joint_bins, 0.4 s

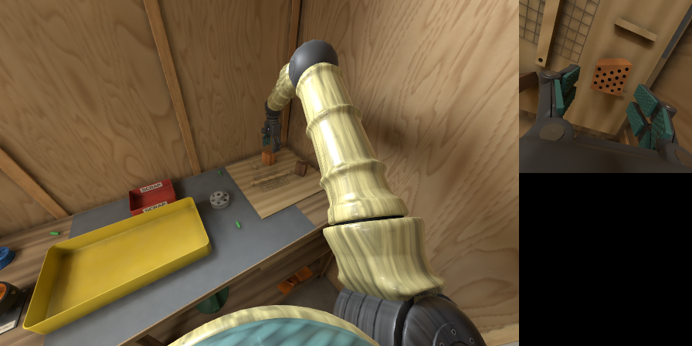R joints 122 22 -11 64 -3 -56 65, 879 -587 127, -1 1 -100, 100 4 0, 81. Torso joints 684. Base. Head -31 39. Camera 123 -46 684, 66 -40 -63, -52 -85 0

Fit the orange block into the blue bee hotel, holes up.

125 126 128 128 128 133 128 184 128 128 128 128 128 128
